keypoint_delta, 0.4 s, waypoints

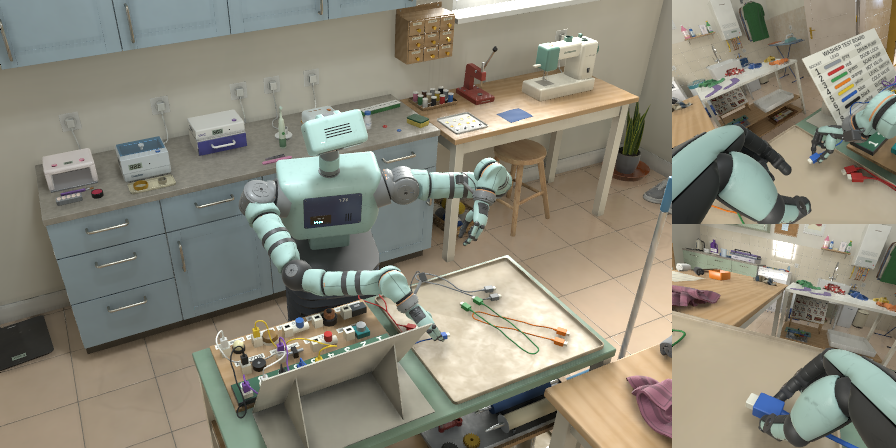R 256 1273 1363, 55 83 9, 24 -5 -97, 7, tips 14 25 105, 13 51 105, 6 37 55. L 337 1076 1551, -49 86 -8, -16 0 99, 16, tips 12 -20 105, 13 -59 105, 5 -37 62. Base. Camera 1320, -1 55 84, 100 2 0

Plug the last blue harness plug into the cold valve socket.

R496438500498501495496502509t501510497i501491497m500500499 L500500500t500500500i499500500m500501500 B500500500
